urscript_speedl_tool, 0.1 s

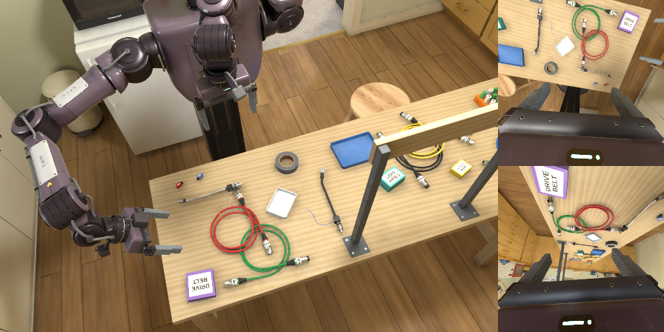R -291 885 425, 72 65 23, -42 15 90, 110. L -110 665 614, 0 100 0, -92 0 -38, 110. Base. Camera 1091, -8 82 57, 100 10 0

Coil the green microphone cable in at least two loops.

speedl(in_tool([-0.005, -0.071, 0.274, -0.42, 0.05, -1.31]), a=5) # right
rq_move(0) # right
speedl(in_tool([0.000, 0.000, 0.000, 0.00, 0.00, 0.00]), a=5) # left
rq_move(0) # left
set_base([0.000, 0.000, 0.00])
